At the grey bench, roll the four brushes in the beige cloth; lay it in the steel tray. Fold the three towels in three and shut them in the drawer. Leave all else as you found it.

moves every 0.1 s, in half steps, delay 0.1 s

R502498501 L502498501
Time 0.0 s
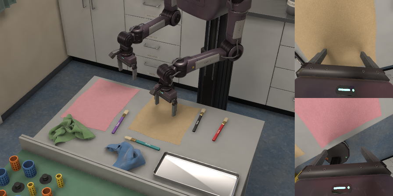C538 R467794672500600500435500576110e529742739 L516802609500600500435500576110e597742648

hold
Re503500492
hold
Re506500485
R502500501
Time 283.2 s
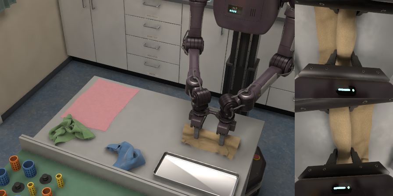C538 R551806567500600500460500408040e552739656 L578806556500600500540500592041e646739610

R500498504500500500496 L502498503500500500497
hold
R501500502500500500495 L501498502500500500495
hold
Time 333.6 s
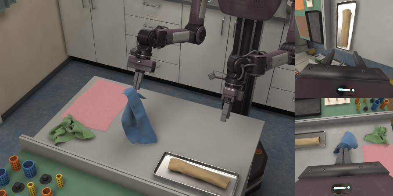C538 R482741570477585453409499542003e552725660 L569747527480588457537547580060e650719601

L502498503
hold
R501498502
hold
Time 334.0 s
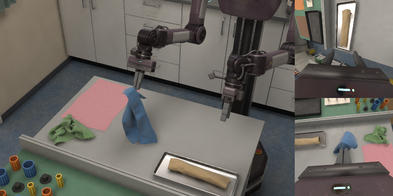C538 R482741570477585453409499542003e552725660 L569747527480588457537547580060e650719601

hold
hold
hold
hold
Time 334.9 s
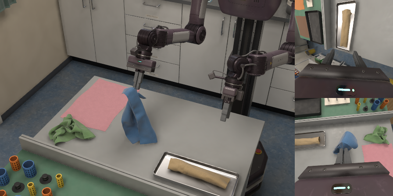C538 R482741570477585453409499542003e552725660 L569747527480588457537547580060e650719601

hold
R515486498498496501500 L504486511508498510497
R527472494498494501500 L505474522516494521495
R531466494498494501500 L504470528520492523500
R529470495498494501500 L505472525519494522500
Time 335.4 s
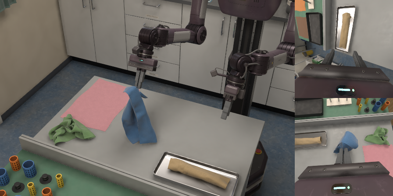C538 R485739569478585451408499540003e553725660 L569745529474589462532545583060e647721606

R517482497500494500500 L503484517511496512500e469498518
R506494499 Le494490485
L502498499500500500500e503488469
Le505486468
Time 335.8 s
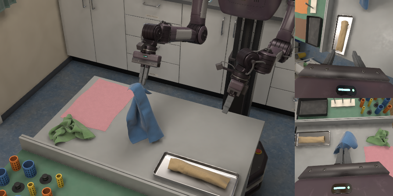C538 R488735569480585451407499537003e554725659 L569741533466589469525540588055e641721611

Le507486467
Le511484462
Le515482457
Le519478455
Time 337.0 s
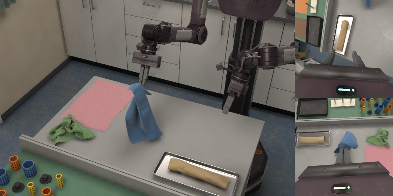C538 R489735568480585451407499537003e554725659 L570741532466589469525540588055e656707586

Le526452460
Le523450462
R502498503 Le519448464
Le515446469
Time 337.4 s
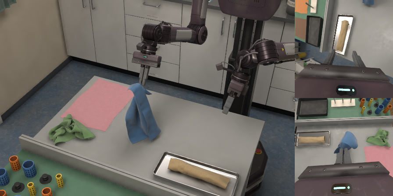C538 R489735568480585451407499537003e554725659 L570741532466589469525540588055e662697577

Le511444471
Le508444473
R505496502 L500494504502500503497e506450478
R515484498497498499500 L499484514509498511500e516474491
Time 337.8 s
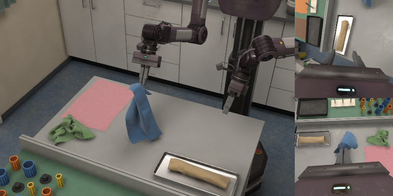C538 R489735568480585451407499537003e554725659 L570741532466589469525540588055e666686571

R528476496497494499500 L500476525517494518500e526498502
R537472496498492501500 L500472530520494523500
R538472495498492501500 L499472530520494523500
R537472496498492501500 L496474530520494523496
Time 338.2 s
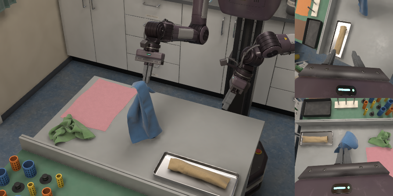C538 R494731567482584449406500533003e556725658 L569737536457587477518534593052e672683570

R537474496500492500500 L493474529520492523493
R535476497499492498500 L491474530520492523500
R537476496497492499500 L491474530518494524500
R538476495498492501500 L490474531515498526500
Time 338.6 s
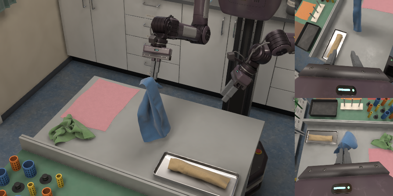C538 R501725566485584447404500528003e558725657 L568732542443581487507521597045e678686573

R535480497498492501500 L492478527512500525500
R522488499497494499500 L495486516506500515500
Re494500497 L499494507500500504497
R499498503500498500500 L498500505501500502496
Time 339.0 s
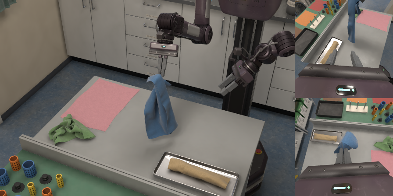C538 R509721565487583445403500523003e560725657 L566727547430571492503514599045e684690576

R512492500500496500500 L492494514503500510500
R530482500498492501500 L485482527507500521500
R543478499498490501500 L484476534508500527500
R548478501498488501500e503498498 L484476537508500530495
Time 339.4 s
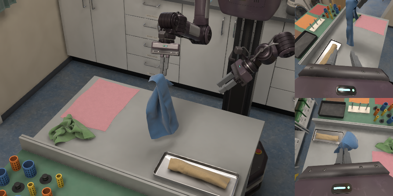C538 R511720564489582444402500519003e560725657 L564726550425566494502511599041e687692578

R549478498497488499500e501498497 L478476535509500532500
R547482499497488499500e501498497 L474478535510500531500
R545484498498488501500e499500498 L472480536509500529500
R544484501498488501500e499500498 L472480536508500527500
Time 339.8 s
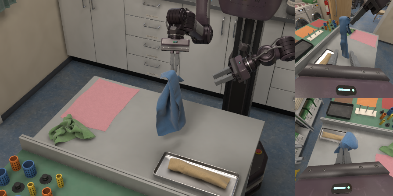C538 R522716563494581442401500511003e561725658 L560721557412547498500504600036e691697584

R530488501 L481484527506500519500
R513494502 L493494513502500508497
L500498504499500503497
L501500502500500500497
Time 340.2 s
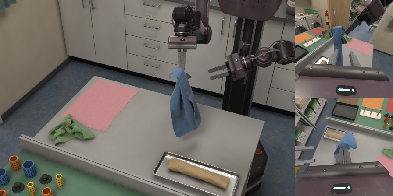C538 R529713563497581442400500505003e560725658 L556718562406535500500500600036e692702587

R499498503 L499500503500500500500
L499498503
L499498503500500500497
L499498503500500500497
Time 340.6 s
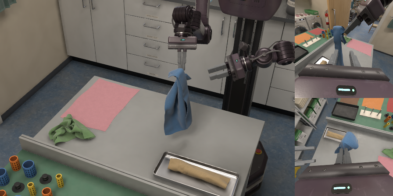C538 R528713563497581442400500505003e560725658 L556718562406534500500499600036e692702588

hold
hold
hold
hold
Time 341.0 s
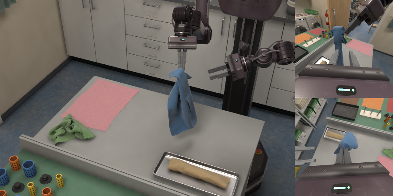C538 R528713563497581442400500505003e560725658 L556718562406534500500499600033e692702588

hold
hold
R497500504 L500498504
hold
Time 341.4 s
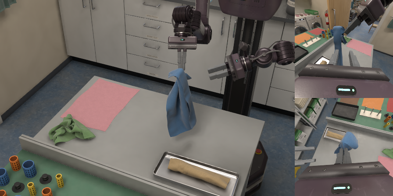C538 R528713563497581442400500505003e560725658 L556718562406534500500499600033e692702587

hold
hold
hold
hold
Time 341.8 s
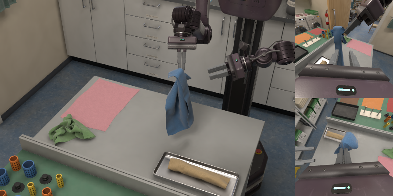C538 R528714563497581442400500505003e560725658 L556718562406534500500499600033e692702588

hold
hold
hold
hold
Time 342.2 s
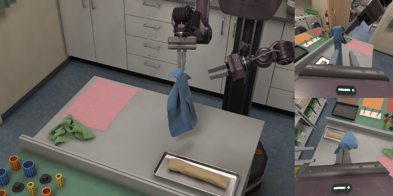C538 R528714563497581442400500505003e560725658 L556718562406534500500499600033e692702588

hold
hold
hold
hold
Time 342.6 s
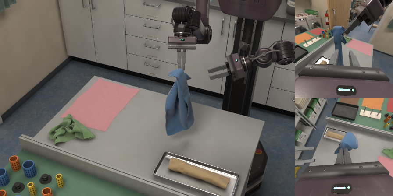C538 R528714563497581442400500505003e560725658 L556718562406534500500499600033e692702588

hold
hold
hold
hold
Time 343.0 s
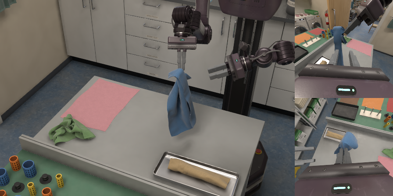C538 R528714563497581442400500505003e560725658 L556718562406534500500499600033e692702588

hold
hold
hold
hold
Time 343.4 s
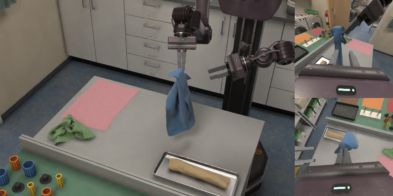C538 R528714563497581442400500505003e560725658 L556718562406534500500499600033e692702588

hold
hold
hold
hold
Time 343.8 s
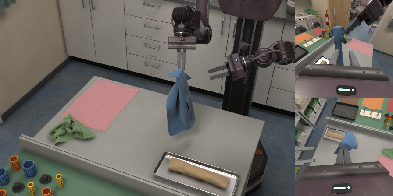C538 R528714563497581442400500505003e560725658 L556718562406534500500499600033e692702588

hold
hold
hold
hold
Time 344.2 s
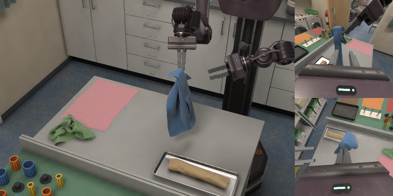C538 R528714563497581442400500505003e560725658 L556718562406534500500499600033e692702588

hold
hold
hold
hold
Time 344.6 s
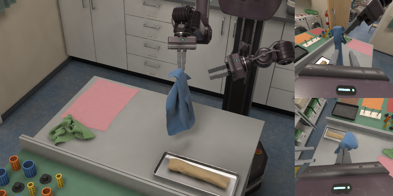C538 R528714563497581442400500505003e560725658 L556718562406534500500499600033e692702588

hold
hold
hold
hold
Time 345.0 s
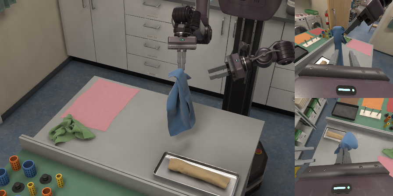C538 R528714563497581442400500505003e560725658 L556718562406534500500499600033e692702588

hold
hold
hold
hold
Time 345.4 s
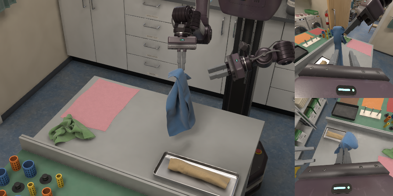C538 R528714563497581442400500505003e560725658 L556718562406534500500499600033e692702588

hold
hold
hold
hold
hold
